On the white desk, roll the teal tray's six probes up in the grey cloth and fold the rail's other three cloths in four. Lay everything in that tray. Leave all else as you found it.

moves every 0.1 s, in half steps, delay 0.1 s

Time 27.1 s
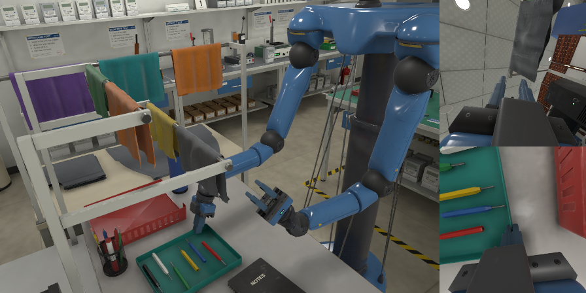C526 R468704486472594480442500581003e547643547 L517621433440424476434564460031e625651477

R517502519
R532502536501498498500
R539502545
R540502543
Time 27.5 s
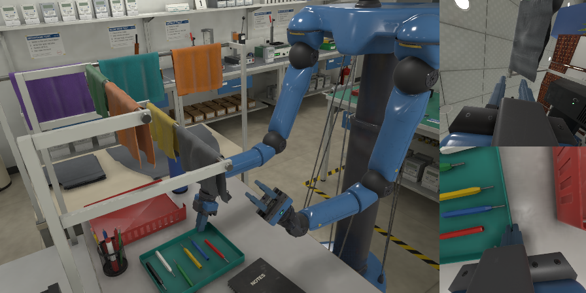C526 R472704489472594480441500581003e551645550 L517621433440424476434564460031e625651477

R540502543
R539502542502500497500
R539502542
R539500540505500496500
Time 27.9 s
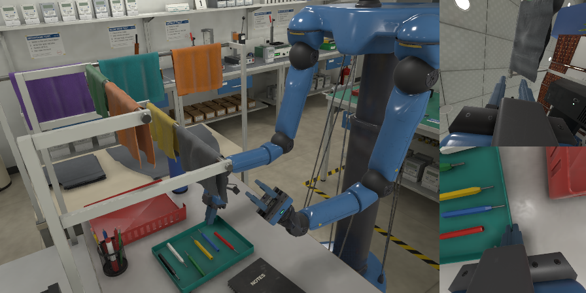C526 R480704499473594480441500581003e560649558 L517621433440424476434564460031e625651477

R539500542
R539500542
R537500541503500495500
R536500538
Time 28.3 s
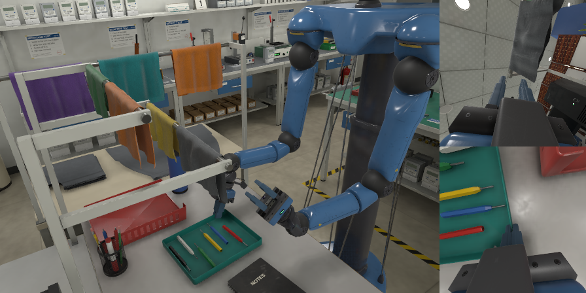C526 R488704508473594480441500581003e569652565 L517621433440424476434564460031e625651477

R538500539503500495500
R539500540506502494500
R541500541
R541500541503502495500
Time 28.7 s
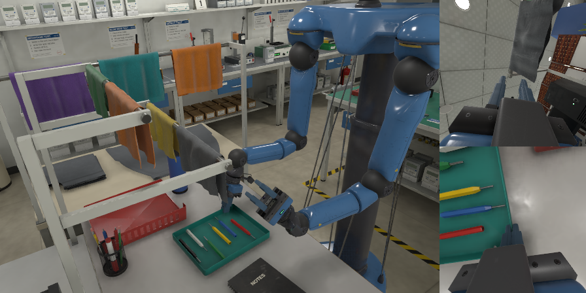C526 R496704516474595481441500581003e578653571 L517621433440424476434564460031e625651477

R541500541
R542500539503502495500
R540500538506502494500
R536502538
